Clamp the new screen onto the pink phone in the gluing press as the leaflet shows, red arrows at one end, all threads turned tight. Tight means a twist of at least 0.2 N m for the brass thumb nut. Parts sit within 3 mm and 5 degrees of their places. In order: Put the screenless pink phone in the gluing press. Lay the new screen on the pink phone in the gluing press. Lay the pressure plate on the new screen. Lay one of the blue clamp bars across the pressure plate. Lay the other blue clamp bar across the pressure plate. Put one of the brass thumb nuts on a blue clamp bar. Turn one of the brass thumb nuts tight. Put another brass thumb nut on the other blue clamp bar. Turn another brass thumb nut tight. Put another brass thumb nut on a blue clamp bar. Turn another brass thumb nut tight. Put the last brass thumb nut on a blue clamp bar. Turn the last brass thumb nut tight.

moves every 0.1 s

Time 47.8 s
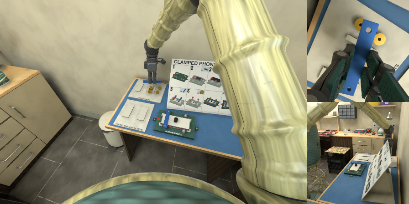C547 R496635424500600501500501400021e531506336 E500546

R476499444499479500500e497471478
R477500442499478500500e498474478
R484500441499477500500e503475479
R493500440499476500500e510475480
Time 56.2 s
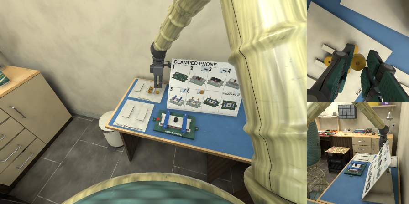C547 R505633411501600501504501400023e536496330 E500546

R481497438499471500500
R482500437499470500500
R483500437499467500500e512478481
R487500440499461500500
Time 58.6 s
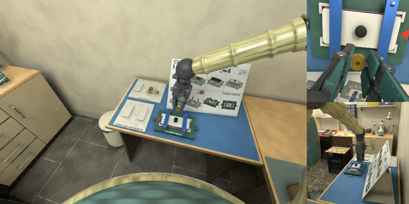C547 R536633364500600500403500525023e632519319 E500546

R520500498500451500500e525518490
R519500499500451500500e523518490
R519501498499451500500e522517490
R517507498499457499500e518516493
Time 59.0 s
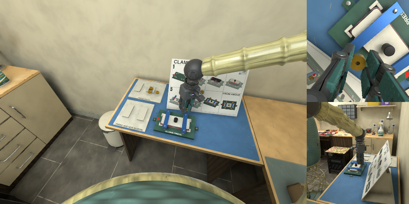C547 R543634363500600499407500463023e640524316 E500546

R513513499500466500500e513514496
R507514499500479500500e507512500
R502512499
R500507500
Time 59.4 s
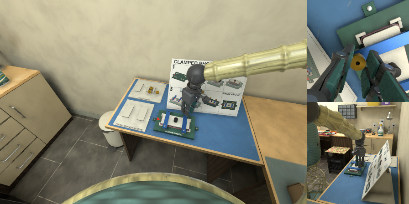C547 R546640363500600499420500441023e643530316 E500546

R499503500
hold
hold
R500500500
R500501499
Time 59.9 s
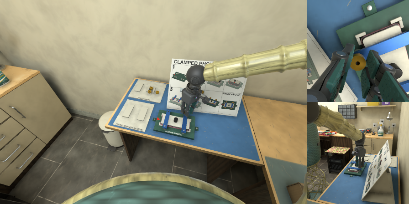C547 R546640363500600500419500441023e643530316 E500546

R500503499
R499505500500503500500
R499503500500521500500
R500501500501541500500e496494500
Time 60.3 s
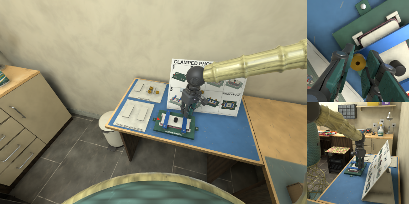C547 R546641363500600500409500459023e642529317 E500546

R500501500501551500500
R500501500500553500500e493492501
R500501500500553499500
R500501500500552499500e492490501
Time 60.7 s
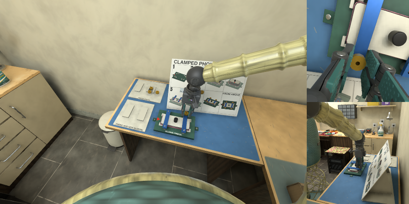C547 R546641363500600500407500536023e640525316 E500546

R500501500500552499500
R500501500500553500500e491490501
R500501500500553500500
R500501500500553500500e489488501
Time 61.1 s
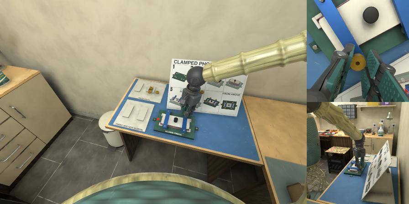C547 R546641363499600500459500591023e636520316 E500546

R500501500500552499500
R500501500500552499500e488486501
R500501500500553500500
R500501500500553500500
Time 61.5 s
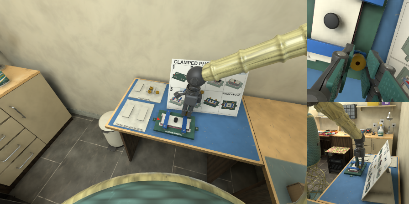C547 R546642363499600500536500593023e632514316 E500546

R500501500500552500500e484483500
R500501500500553499500
R500501500500554500500e480481500
R500501500500555500500
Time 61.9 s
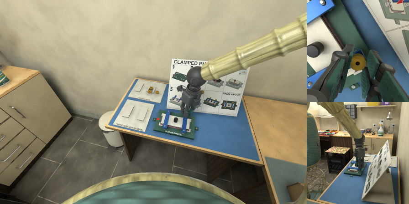C547 R546642363499600501592501539023e624505316 E500546

R500501499500555499500e474478500
R500501499499556499500
R500500499500557500500e467476499
R500500499500557499500
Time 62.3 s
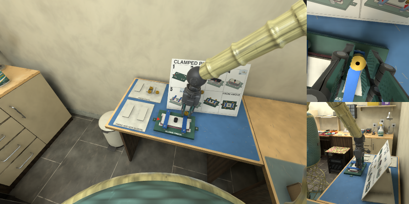C547 R546642363499600501590501457023e612496315 E500546

R500500499500557499500e459475499
R500500499500558499500
R500500499500558499500e453478499
R500500499499558499500
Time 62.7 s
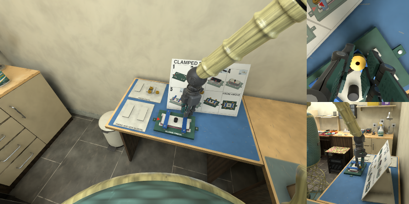C547 R546642363500600501527501404023e594485314 E500546

R500500499499558499500
R500500499500547499500e459487498
R500500500500524499500
hold
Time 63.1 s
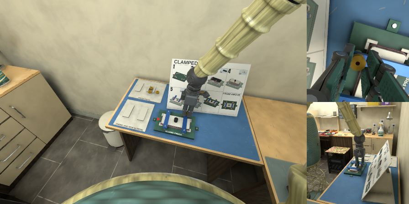C547 R546642363500600500473500404022e580480313 E500546

hold
R500500500500500500500
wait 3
R500500500500500500500
hold
hold
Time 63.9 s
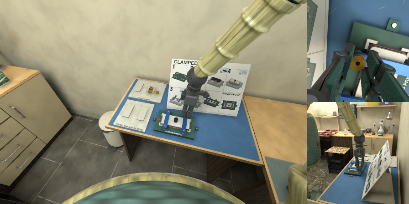C547 R546642363500600500472500404022e579480313 E500546

hold
hold
R500500500500475500510
R499500500500451500500e537513503
R500500500500442500500e547518503
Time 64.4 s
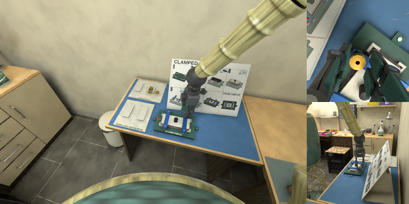C547 R546642363500600500518500402033e587483313 E500546

R500501500500442500500
R499500500500443500500e546523502
R499500500500443500500
R501500500500443501500e543526501
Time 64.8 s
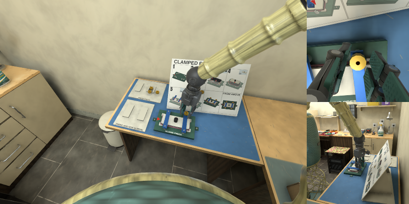C547 R546642363500600501587500450033e606492315 E500546

R500500500500443500500e540527502
R499500500500444500500
R499500500499445500500e528524501
R499500500499445500500
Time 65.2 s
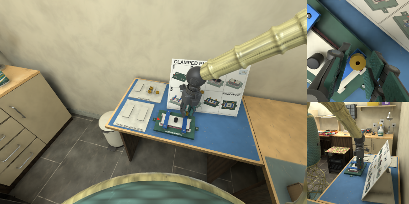C547 R546641363500600500595500531033e621503316 E500546

R500500500500445501500e524523501
R499500500500446501500e522521501
R500501499500447500500e518520501
R500500500500447500500
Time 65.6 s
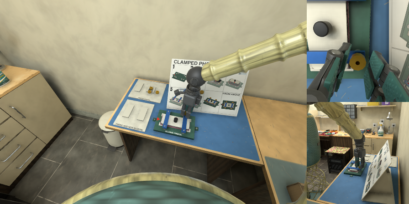C547 R546642363500600500543500590033e630512316 E500546

R499500500500447500500e514518501
R499500500500448500500
R500500499500448500500e512516500
R500499500500447500500
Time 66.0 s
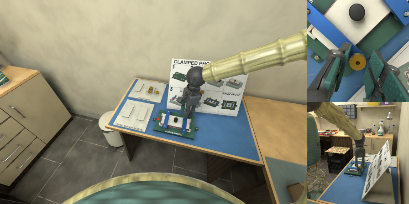C547 R546642363500600500466500594033e635519316 E500546

R500500499500448500500e510514500
R499500500500448500500
R499500500499448500500e509513501
R500500500499448500500
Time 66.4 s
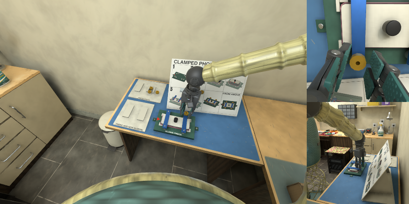C547 R546642363501600499410501543033e639524317 E500546

R500500500500448501500e508511499
R500500500500447501500e507512500
R499500499500447500500
R499500500500448500500e506510500
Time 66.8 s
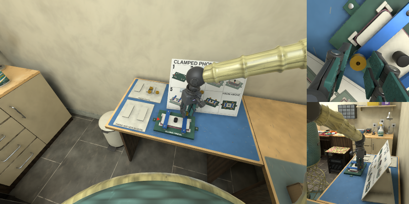C547 R546642363500600500410500457033e643530317 E500546

R499500500500458500500
R500500500500478500500
R500500500500503500484
R499500500500530500500e498496500
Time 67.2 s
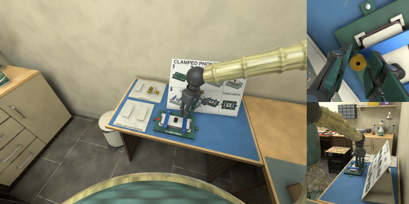C547 R546642363500600500414500450024e643530317 E500546

R499499500500547500500
R500499500500552500500e495491500
R500499500500553500500
R500499500500553500500e494490499
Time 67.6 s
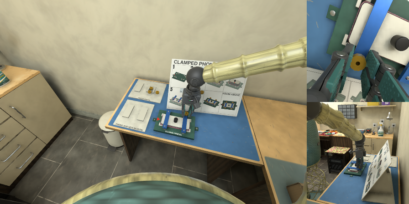C547 R546642363500600500403500525023e641527317 E500546

R500499500500552499490e494491500
R500499500500552499500
R500499500500552499500e491487500
R500499500500553499500
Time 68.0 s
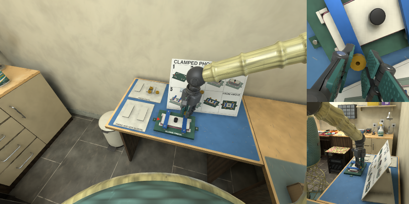C547 R546642363499600499449500586023e638522316 E500546

R500499500500553499500e490486500
R500499500500552499500
R500499500500552499500e489485499
R500499500500553499500
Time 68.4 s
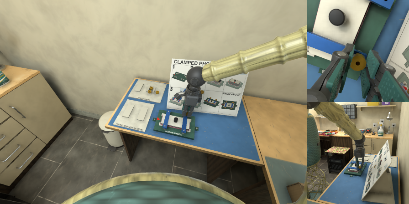C547 R546642363499600500524500597022e633516316 E500546

R500499500500553499500e486483500
R500499500500553499500
R500499500500553500500e483481499
R500499500500554500500e481480499
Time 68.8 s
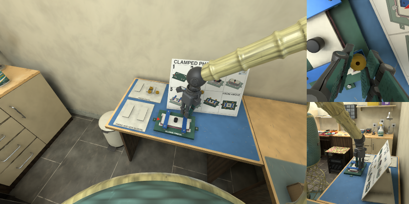C547 R546642363499600500587501550022e627508316 E500546

R500499500500555499500e478479499
R500499500500555499500
R500499500500556499500e471476499
R500499500500557499500
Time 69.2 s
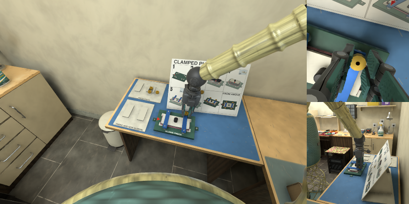C547 R546642363499600500595501469022e616499315 E500546

R500499500500557499500e463474499
R500499499500557499500e460475498
R500499499500558499500e456475498
R500499499500558499500e453477498
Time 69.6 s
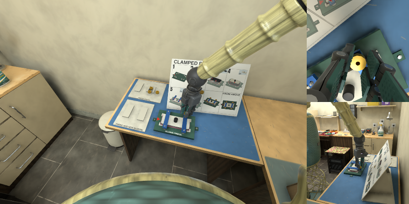C547 R546642363499600500539501408022e600488314 E500546

R500499499500558499500
R500499499500556499500e452482498
R500499500500538499500
R500499500499516499500
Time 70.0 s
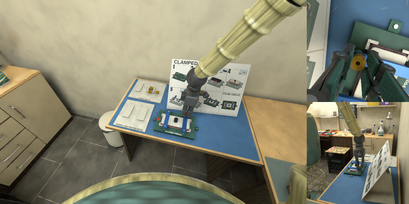C547 R546642363500600501474500404022e582481313 E500546

hold
hold
R500499499500475500510e520506500
R500499499500451500500e539514501
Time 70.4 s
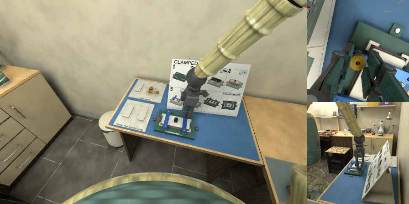C547 R546642363500600500497500400031e585482314 E500546

R500499499500442500500e548519502
R500500500500442500500
R499500501500443500500e546525503
R499501500499443500500
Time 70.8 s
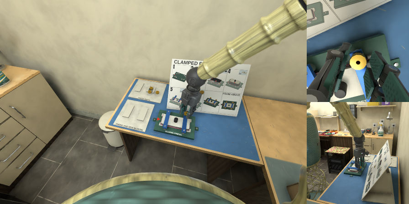C547 R546642363500600501574500433033e604491315 E500546

R501500500499443500500e540527501
R500500500500443501500
R499500500500443501500e532525501
R499500500500444500500e528524502
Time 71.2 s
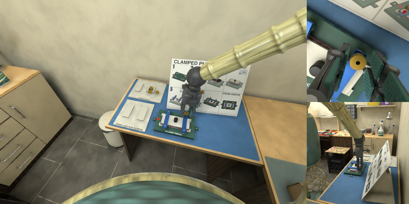C547 R546642363500600500599500512033e620502316 E500546

R500500500500446500500
R500500500500447500500e521521500
R499500499500448500500
R499500500500448500500e517519501
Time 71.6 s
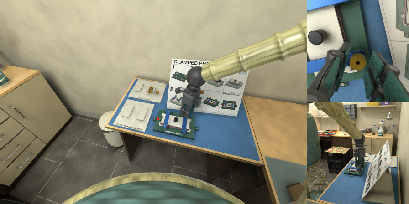C547 R546642363500600500561500579033e629511316 E500546

R499500500500448500500
R500501500500447500500e514517501
R500500499500447500500
R500500500500448500500e512516500
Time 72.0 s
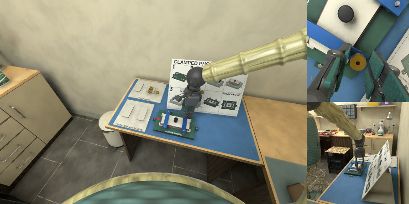C547 R546642363500600500487500599033e634518316 E500546

R500500500500448500500
R500500500499448500500e510515501
R500499500499447500500
R499500500500447500500e508512500
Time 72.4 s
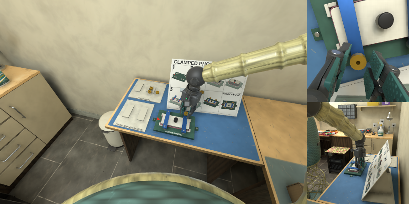C547 R546642363500600499421501561033e638524317 E500546

R499500499500448500500
R499500499500448501500e507512500
R500500500500447500500
R500500500500448500500e506511500
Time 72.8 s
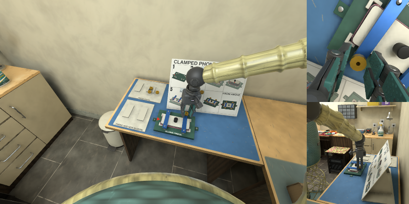C547 R546642363501600500401501487033e641528317 E500546

R499500500500448500500
R500500500499456500500e506510500
R500499500500476500500
R499500500500501500484
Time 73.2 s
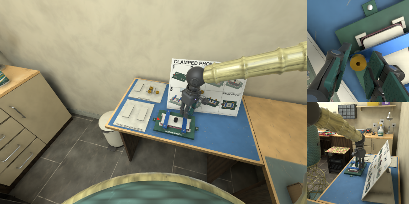C547 R546642363500600500419500442033e643532317 E500546

R499500500500527500500
R499500500500545500500e496492500
R500500500500552500500
R500500500500553500500e495491500
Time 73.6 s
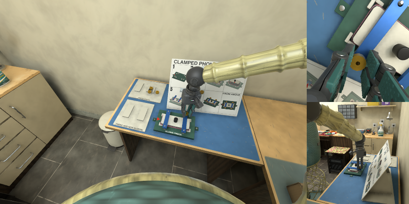C547 R546642363500600499400500503023e641528317 E500546

R500500500500553500491
R500500500500552499500e494490500
R500500500500552499500
R500500500500553499500e492488500
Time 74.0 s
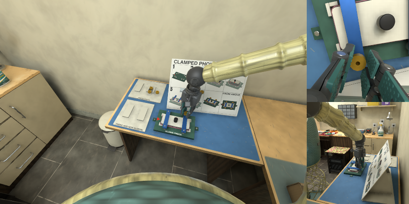C547 R546642363499600499432500573022e639524317 E500546

R500500500500552499500
R500499500500552499500e491487500
R500499500500553499500
R500499500500553500500e490486499
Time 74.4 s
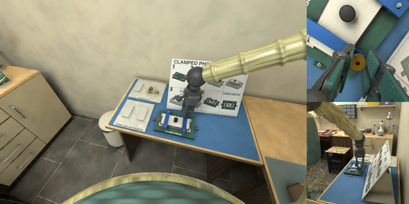C547 R546642363499600500503500600022e635518316 E500546

R500499500500552499500e489486500
R500499500500552499500
R500499500500553499500e485482499
R500499500500553499500
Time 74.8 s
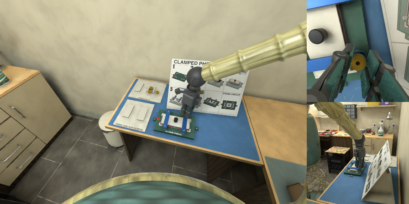C547 R546642363499600500573501568022e630512316 E500546

R500499500500552499500e482481500
R500499500501553499500
R500499500501554499500e477478499
R500499500500555499500
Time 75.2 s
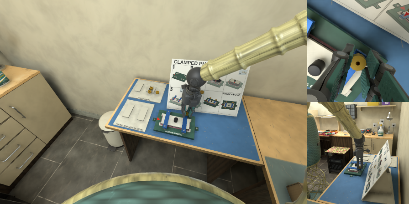C547 R546642363499600501600501495022e621503316 E500546

R500499500500555500500e471477499
R500499500500555499500e467476499
R500499500500557499500
R500499500500558499500e459474499
